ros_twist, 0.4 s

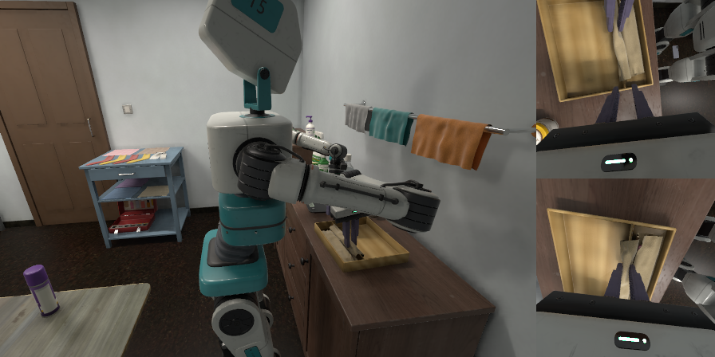R 397 8 43, 13 9 -99, -99 -4 -14, 16. L 397 177 78, -14 -31 -94, -99 -1 15, 30. Base. Camera -10 -725 588, 14 93 -35, 99 -15 -2

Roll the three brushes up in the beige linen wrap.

right_twist: {linear: {x: -0.001, y: 0.002, z: 0.009}, angular: {x: 0.02, y: -0.10, z: 0.01}}
right_gripper: {position: 0.016}
left_twist: {linear: {x: 0.000, y: 0.000, z: 0.000}, angular: {x: 0.00, y: 0.00, z: 0.00}}
left_gripper: {position: 0.030}
cmd_vel: {linear: {x: 0.000, y: 0.000}, angular: {z: 0.000}}
